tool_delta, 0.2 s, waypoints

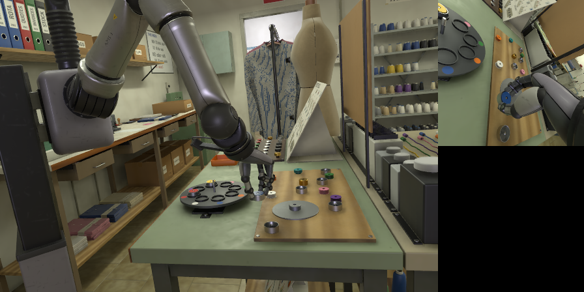R 58 245 659, 0 100 0, 76 0 65, 23, tips 13 22 104, 20 57 105, 5 57 105, -9 35 48. Base. Camera 304, -2 20 98, 99 11 0

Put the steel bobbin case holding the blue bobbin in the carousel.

R573495495500500481485t501514496i499493498m500493497r500500500 B500500500
